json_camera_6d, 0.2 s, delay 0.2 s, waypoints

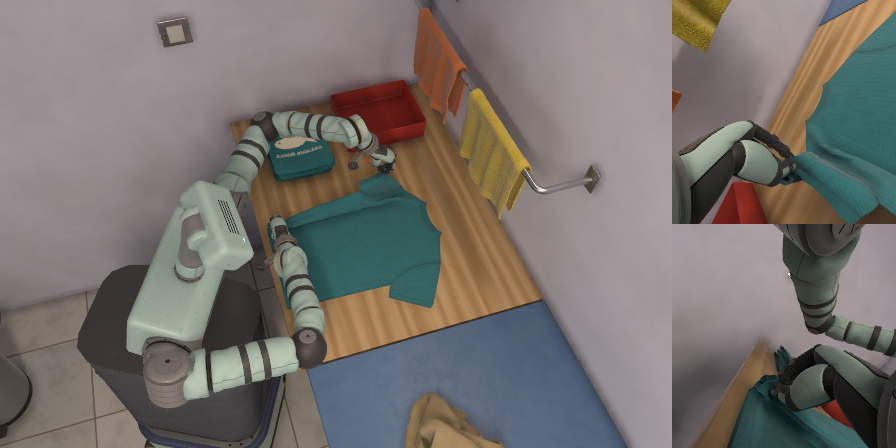R -177 12 1740, -17 2 99, -16 -99 0, 0, tips 15 37 103, 18 49 105, 8 48 105. L 135 -158 1748, -4 45 89, -100 1 -5, 0, tips 15 -40 102, 18 -49 106, 2 -41 102. Base. Camera 2265, 0 -57 -82
{"right": {"position": [-0.177, 0.012, 1.740], "rotation": [-0.973, 0.157, -0.168, -0.158, -0.987, -0.005], "gripper": 0.000, "thumb": [0.015, 0.037, 0.103], "index": [0.018, 0.049, 0.105], "middle": [0.008, 0.048, 0.105]}, "left": {"position": [0.135, -0.158, 1.748], "rotation": [0.028, 0.894, -0.448, -0.999, 0.007, -0.048], "gripper": 0.000, "thumb": [0.015, -0.040, 0.102], "index": [0.018, -0.049, 0.106], "middle": [0.002, -0.041, 0.102]}, "base": [0.000, 0.000, 0.000]}

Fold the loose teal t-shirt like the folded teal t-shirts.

{"right": {"position": [-0.177, 0.012, 1.741], "rotation": [-0.976, 0.145, -0.160, -0.147, -0.989, -0.003], "gripper": 0.000, "thumb": [0.019, 0.070, 0.080], "index": [0.016, 0.022, 0.090], "middle": [0.004, 0.034, 0.098]}, "left": {"position": [0.148, -0.125, 1.728], "rotation": [0.032, 0.930, -0.366, -0.997, 0.005, -0.075], "gripper": 0.000, "thumb": [0.019, -0.070, 0.080], "index": [0.016, -0.021, 0.090], "middle": [0.004, -0.035, 0.098]}, "base": [0.000, 0.000, -0.001]}
